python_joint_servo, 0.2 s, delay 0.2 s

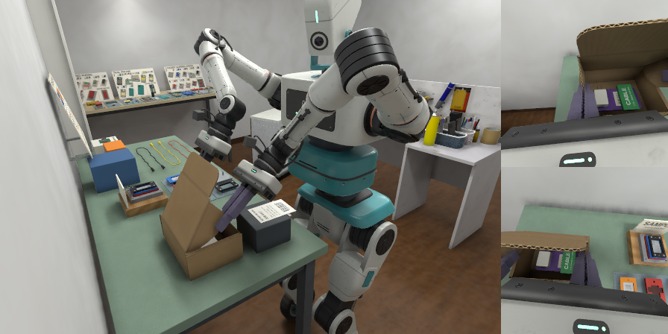R joints 130 21 -128 121 -108 58 109, 505 -93 136, 61 -1 -80, -6 -100 -3, 2. L joints 123 14 -131 129 -135 72 133, 500 84 113, 79 1 -61, 5 -100 4, 2. Torso joints 346. Base. Camera 740 620 519, -48 -78 -41, -84 54 -4
right.servo_j([2.273, 0.361, -2.233, 2.110, -1.888, 1.014, 1.896])
right.gripper.move(0.002)
left.servo_j([2.141, 0.246, -2.287, 2.252, -2.363, 1.252, 2.330])
left.gripper.move(0.002)
torso.move(0.346)
base.move(0.000, 0.000, 0.000)

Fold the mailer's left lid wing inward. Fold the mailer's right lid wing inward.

right.servo_j([2.233, 0.341, -2.257, 2.203, -2.107, 1.078, 2.105])
right.gripper.move(0.000)
left.servo_j([2.044, 0.204, -2.315, 2.280, -2.523, 1.403, 2.441])
left.gripper.move(0.000)
torso.move(0.348)
